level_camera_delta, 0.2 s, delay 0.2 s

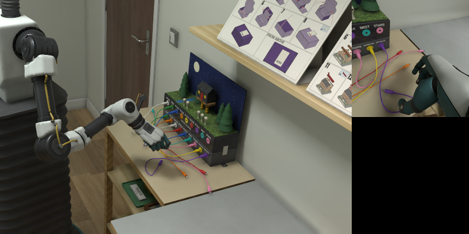R 1 951 1514, 17 93 34, 89 0 -45, 40, tips 15 6 122, 15 80 112, 6 43 74, -10 40 66, -21 39 59. Base. Camera 1067, 4 47 88, 100 -8 0

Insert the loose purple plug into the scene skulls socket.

R510492517503494499477t501519485i501489495m500500501l499500500 B500500500
